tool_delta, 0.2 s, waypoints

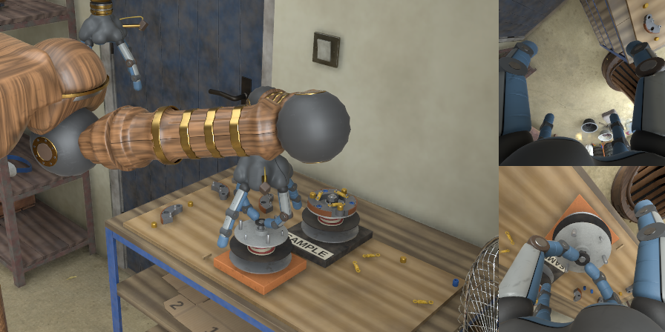R 46 764 1308, 0 100 0, -71 0 71, 22, tips 0 -21 163, 121 0 175, 0 21 163, -122 0 174. L -386 587 1787, 0 100 0, 87 0 -50, 195, tips 0 110 179, 110 0 179, 0 -110 179, -110 0 179. Camera 900, 1 43 90, 100 -2 0

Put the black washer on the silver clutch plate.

R500500501500500500485t500504498i500500500m499495497r500500500 L500500500500500500500
